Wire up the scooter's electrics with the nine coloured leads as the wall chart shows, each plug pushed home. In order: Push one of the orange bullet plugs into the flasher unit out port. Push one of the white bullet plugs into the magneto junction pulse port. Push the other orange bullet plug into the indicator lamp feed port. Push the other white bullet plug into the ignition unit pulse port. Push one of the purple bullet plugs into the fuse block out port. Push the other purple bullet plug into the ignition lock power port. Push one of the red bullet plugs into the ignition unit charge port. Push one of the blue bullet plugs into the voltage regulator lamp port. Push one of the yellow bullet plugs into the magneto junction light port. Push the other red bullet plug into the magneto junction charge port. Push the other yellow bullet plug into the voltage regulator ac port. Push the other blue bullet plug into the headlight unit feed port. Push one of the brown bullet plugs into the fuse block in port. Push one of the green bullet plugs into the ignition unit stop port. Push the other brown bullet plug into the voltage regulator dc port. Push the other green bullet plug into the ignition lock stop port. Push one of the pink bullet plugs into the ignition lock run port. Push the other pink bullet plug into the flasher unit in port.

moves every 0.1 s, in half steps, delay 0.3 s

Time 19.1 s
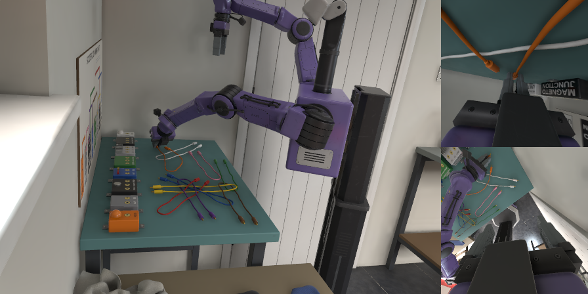C518 R501530645500600500522500598094e582497640 L442632630468570564411500455010e512559540

L505404424478524492500
L508414395469534488500e489424437
L508430370460544486500e487442433
L509444355454548486500e486456437
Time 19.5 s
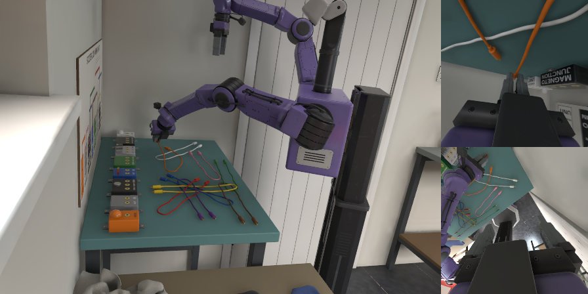C518 R501530645500600500522500598094e582497640 L442624628470572563410500457010e512551538

L510456345450550488500
L511462341448552491500
L513468338447552496500
L513474335447552498500
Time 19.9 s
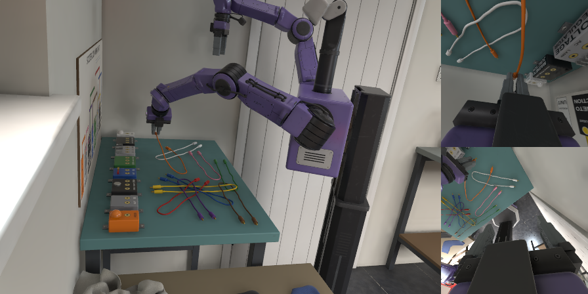C518 R501530644500600500522500598094e582497640 L443612611486584553403499476010e511540529

L512480332448552501500
L511484331448552504500
L511488331447552508500e520448457
L511492331449552512500
